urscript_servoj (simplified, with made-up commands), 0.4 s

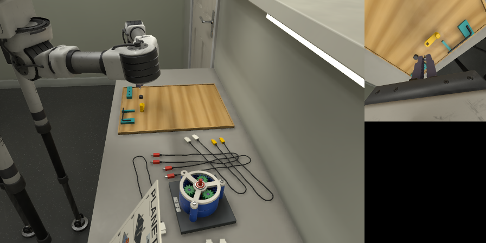R joints 32 97 -89 132 -85 86 133, 535 202 114, 1 0 -100, -54 -84 -1, 8. Torso joints 634. Base. Camera 587 -802 641, 11 80 -59, 99 -12 2
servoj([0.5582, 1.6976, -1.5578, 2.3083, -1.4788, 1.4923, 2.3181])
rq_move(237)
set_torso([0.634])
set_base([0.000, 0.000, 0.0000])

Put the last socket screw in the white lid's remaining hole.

servoj([0.8941, 1.7036, -1.5241, 2.3647, -1.4528, 1.5083, 2.0851])
rq_move(243)
